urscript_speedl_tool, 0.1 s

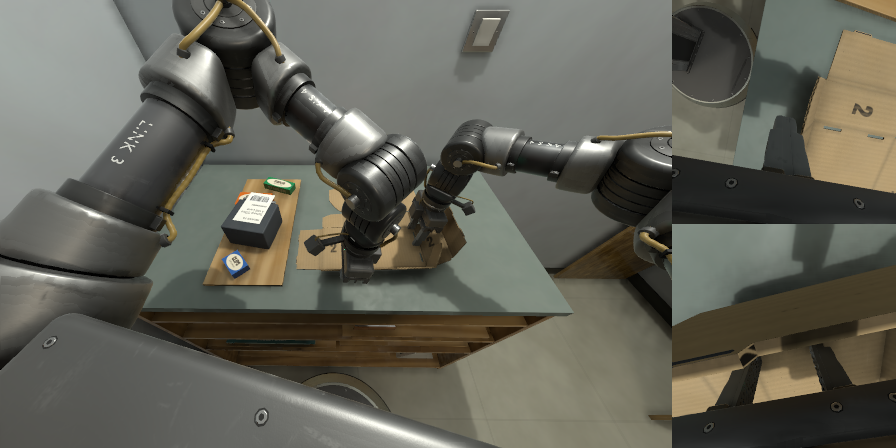R 229 513 405, -12 99 0, 2 0 -100, 50. L 21 448 241, -17 98 3, -2 -4 100, 0. Base. Head 14 49. Camera 531, 0 76 65, 100 0 0

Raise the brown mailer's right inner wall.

speedl(in_tool([0.089, 0.002, -0.009, 0.00, 0.00, 0.00]), a=5) # right
rq_move(139) # right
speedl(in_tool([0.000, 0.000, 0.000, 0.00, 0.00, 0.00]), a=5) # left
rq_move(255) # left
set_base([0.000, 0.000, 0.00])
set_head([0.00, 0.00])
